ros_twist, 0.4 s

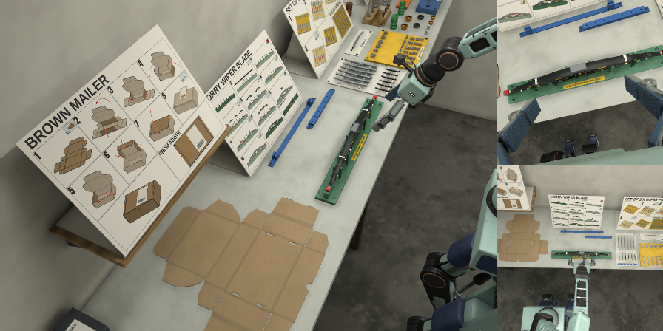R 425 -213 1021, 51 0 -86, 0 -100 0, 138. Base. Camera 257 858 1926, 35 -58 -73, -89 -45 -7

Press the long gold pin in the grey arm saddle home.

finished: true
